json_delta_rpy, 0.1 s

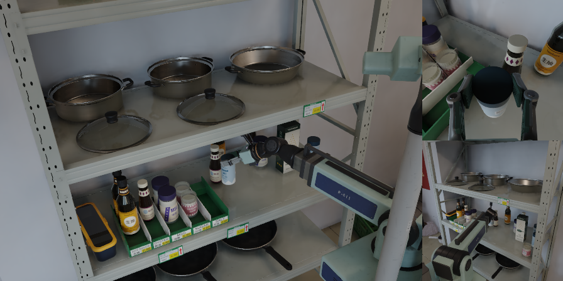R 690 255 170, 71 53 -47, 60 -80 0, 56. Base. Camera -533 889 1075, 78 -36 -51, -44 -89 -5

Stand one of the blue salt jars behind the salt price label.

{"arm": {"position": {"x": -0.5, "y": 9.0, "z": 2.5}, "rotation": {"roll": 0.1, "pitch": -0.3, "yaw": 4.0}, "grip": 0.48}}
